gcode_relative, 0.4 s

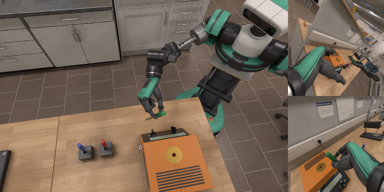R 731 -173 1170, 31 71 -63, 95 -27 15, 5, tips 15 33 124, 16 62 126, 7 44 68, -10 41 60, -22 40 54. L 431 142 1276, 48 -85 -23, -87 -49 2, 96, tips 15 12 123, 21 -106 124, 4 -106 125, -13 -107 122, -28 -104 102. Camera 967 -82 1717, -42 -28 -86, -58 81 2

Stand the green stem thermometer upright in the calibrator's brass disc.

T1 G91 G1 X29.2 Y66.3 Z21.1 A15.1 B0.1 C-7.0 S0.0
